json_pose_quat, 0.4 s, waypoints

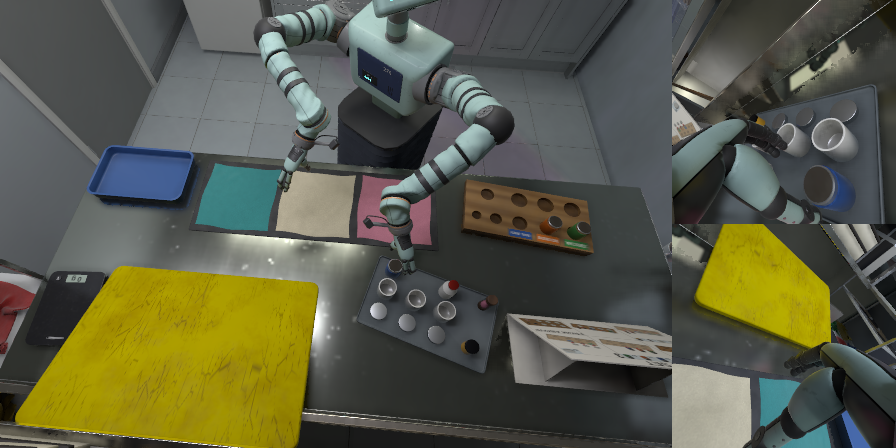R 558 63 194, 0 0 -100, 100 0 0, 81, tips 13 -10 103, 18 89 104, 3 90 105. L 520 440 117, -1 0 -100, -36 -93 0, 68, tips 13 1 105, 18 -79 105, 3 -80 105. Base. Camera 906 530 1055, -33 -29 -90, -68 73 1
{"right": {"position": [0.558, 0.063, 0.194], "rotation": [0.000, 0.707, 0.707, -0.001], "gripper": 0.081, "thumb": [0.013, -0.010, 0.103], "index": [0.018, 0.089, 0.104], "middle": [0.003, 0.090, 0.105]}, "left": {"position": [0.520, 0.440, 0.117], "rotation": [0.000, -0.983, 0.181, 0.005], "gripper": 0.068, "thumb": [0.013, 0.001, 0.105], "index": [0.018, -0.079, 0.105], "middle": [0.003, -0.080, 0.105]}, "base": [0.000, 0.000, 0.000]}

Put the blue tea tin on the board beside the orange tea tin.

{"right": {"position": [0.557, 0.063, 0.194]}, "left": {"position": [0.520, 0.439, 0.053], "rotation": [0.003, -0.973, 0.229, 0.000], "gripper": 0.069, "thumb": [0.013, 0.002, 0.105], "middle": [0.004, -0.080, 0.105]}}
